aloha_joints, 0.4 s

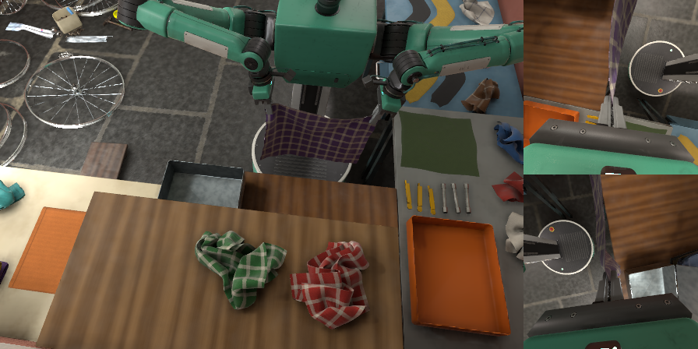R joints 140 50 -111 137 -61 68 -11, 383 -147 338, 13 21 -97, 99 -1 13, 2. L joints 143 57 -114 138 119 -72 -16, 381 183 338, 14 -20 -97, -99 0 -14, 2. Torso joints 582. Base. Camera 1112 -64 1277, -46 -7 -88, -13 99 -1
[2.488, 0.994, -1.994, 2.406, 2.077, -1.250, -0.283, 0.02, 2.441, 0.881, -1.945, 2.386, -1.067, 1.193, -0.197, 0.02, 0.582, 0.000, 0.000, 0.000]

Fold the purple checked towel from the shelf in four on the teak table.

[2.475, 0.992, -2.001, 2.392, 2.066, -1.244, -0.296, 0.02, 2.429, 0.877, -1.952, 2.371, -1.076, 1.191, -0.209, 0.00, 0.582, -0.052, 0.000, 0.003]
